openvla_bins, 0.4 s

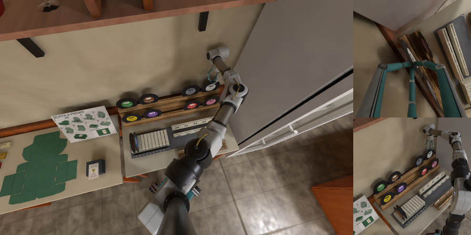R 307 -309 1211, 1 43 90, -72 63 -29, 6, tips 0 -9 200, 9 5 200, -7 4 200. Base. Head -49 64. Camera 1270, 0 -43 -90

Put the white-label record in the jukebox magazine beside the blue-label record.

128 128 128 128 128 128 0 128 134 126 121 124 125 136 124 125 128 128 128 128 128
